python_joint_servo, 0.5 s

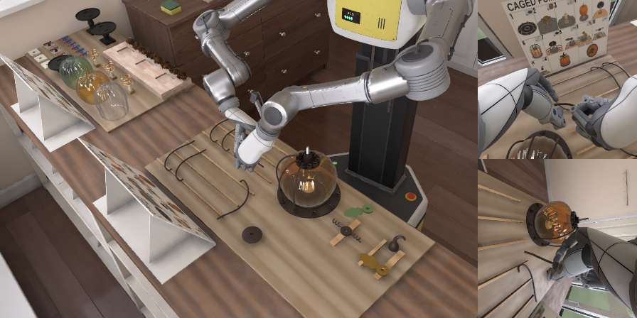R joints 42 49 -51 111 75 -46 -69, 636 -101 925, 57 21 -80, -37 93 -2, 0, tips 19 44 123, 21 58 124, 7 48 68, -12 46 61. L joints 85 34 -94 92 77 -43 81, 662 -60 960, -39 -32 -86, -92 21 34, 7, tips 17 -34 122, 18 -67 124, 7 -47 80, -11 -43 72. Torso joints 785. Base. Camera 1386 620 1903, -51 -51 -69, -63 77 -10
right.servo_j([0.725, 0.856, -0.885, 1.940, 1.315, -0.806, -1.201])
right.gripper.move(0.000)
right.move_thumb(0.019, 0.044, 0.123)
right.move_index(0.021, 0.058, 0.124)
right.move_middle(0.007, 0.048, 0.068)
right.move_ring(-0.012, 0.046, 0.061)
left.servo_j([1.476, 0.590, -1.637, 1.613, 1.343, -0.752, 1.410])
left.gripper.move(0.007)
left.move_thumb(0.017, -0.034, 0.122)
left.move_index(0.018, -0.067, 0.124)
left.move_middle(0.007, -0.047, 0.080)
left.move_ring(-0.011, -0.043, 0.072)
torso.move(0.785)
base.move(0.000, 0.000, 0.000)

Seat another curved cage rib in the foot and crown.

right.servo_j([0.724, 0.856, -0.885, 1.942, 1.312, -0.808, -1.197])
right.move_thumb(0.023, 0.055, 0.118)
right.move_index(0.022, 0.047, 0.118)
right.move_ring(-0.012, 0.047, 0.061)
left.servo_j([1.472, 0.589, -1.638, 1.616, 1.334, -0.750, 1.419])
left.gripper.move(0.002)
left.move_thumb(0.018, -0.039, 0.122)
left.move_index(0.019, -0.063, 0.124)
left.move_middle(0.006, -0.047, 0.080)
